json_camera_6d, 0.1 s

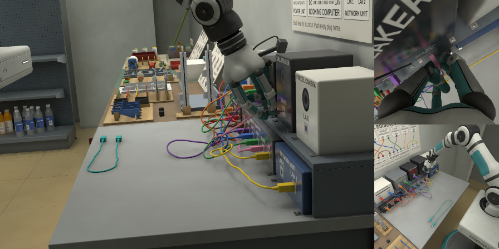R 174 -34 1121, 49 84 23, -87 49 4, 25, tips 0 28 100, 13 -6 148, 10 13 148, -10 14 148, -12 -4 148. Base. Camera 379, -7 -97 -23
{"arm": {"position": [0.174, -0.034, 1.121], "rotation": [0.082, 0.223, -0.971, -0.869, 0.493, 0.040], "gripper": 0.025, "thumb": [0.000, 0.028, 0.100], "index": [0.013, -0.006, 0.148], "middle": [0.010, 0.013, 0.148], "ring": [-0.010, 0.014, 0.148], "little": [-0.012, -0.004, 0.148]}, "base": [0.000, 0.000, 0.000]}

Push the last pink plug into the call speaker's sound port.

{"arm": {"position": [0.175, -0.034, 1.121], "rotation": [0.082, 0.223, -0.971, -0.868, 0.495, 0.040], "gripper": 0.008, "thumb": [0.000, 0.028, 0.100], "index": [0.004, -0.008, 0.144], "middle": [0.005, 0.008, 0.147], "ring": [-0.007, 0.010, 0.148], "little": [-0.001, -0.004, 0.142]}, "base": [0.000, 0.000, 0.000]}
